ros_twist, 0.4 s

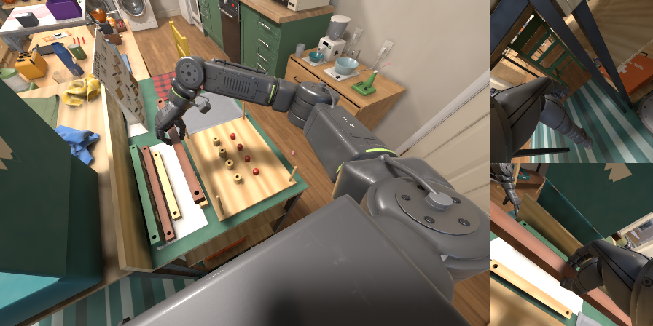R 525 -14 1038, 0 4 -100, 1 100 4, 20, tips 13 23 104, 19 56 105, 6 56 105, -9 36 47, -18 35 42. L 141 321 716, 0 0 -100, -100 0 0, 81, tips 13 10 103, 18 -89 104, 3 -90 105, -11 -90 102, -24 -88 86. Base. Camera 115 -32 1430, 50 -26 -83, -47 -88 0

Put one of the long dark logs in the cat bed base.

right_twist: {linear: {x: -0.014, y: -0.073, z: -0.022}, angular: {x: 0.00, y: 0.00, z: 0.00}}
right_gripper: {position: 0.005}
right_thumb: {thumb_x: 0.000, thumb_y: 0.000, thumb_z: 0.000}
right_index: {index_x: 0.000, index_y: 0.000, index_z: 0.000}
right_middle: {middle_x: 0.000, middle_y: 0.000, middle_z: 0.000}
right_ring: {ring_x: 0.000, ring_y: 0.000, ring_z: 0.000}
right_little: {little_x: 0.000, little_y: 0.000, little_z: 0.000}
left_twist: {linear: {x: 0.000, y: 0.000, z: 0.000}, angular: {x: 0.00, y: 0.00, z: 0.00}}
left_gripper: {position: 0.081}
left_thumb: {thumb_x: 0.000, thumb_y: 0.000, thumb_z: 0.000}
left_index: {index_x: 0.000, index_y: 0.000, index_z: 0.000}
left_middle: {middle_x: 0.000, middle_y: 0.000, middle_z: 0.000}
left_ring: {ring_x: 0.000, ring_y: 0.000, ring_z: 0.000}
left_little: {little_x: 0.000, little_y: 0.000, little_z: 0.000}
cmd_vel: {linear: {x: 0.000, y: 0.000}, angular: {z: 0.000}}
